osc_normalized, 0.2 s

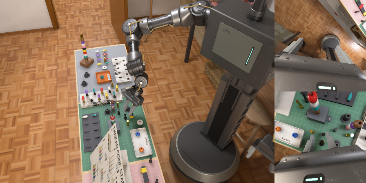R 551 -281 75, 51 3 -86, 5 -100 0, 37. L 484 402 403, 0 0 -100, 0 -100 0, 110. Camera 1032 405 1160, -42 -52 -74, -78 63 0

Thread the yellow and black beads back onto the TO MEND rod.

[-0.076, 0.009, -0.063, 0.004, 0.031, -0.030, 0.32, 0.000, 0.000, 0.000, 0.000, 0.000, 0.000, -1.00]
